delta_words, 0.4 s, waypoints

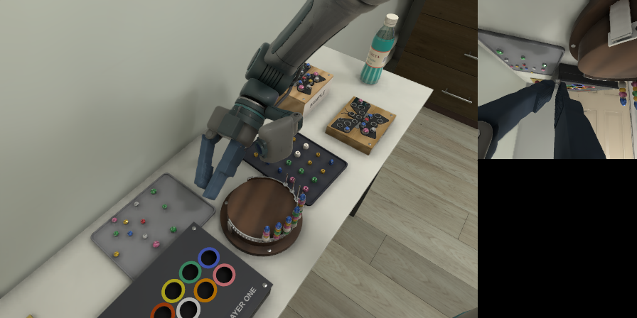R -56 486 316, -46 51 -73, 79 -15 -60, 7. Base. Camera 565, 0 78 63, 100 0 0

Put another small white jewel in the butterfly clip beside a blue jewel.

R right 79 away 57 cw 6 open 1 B500500500
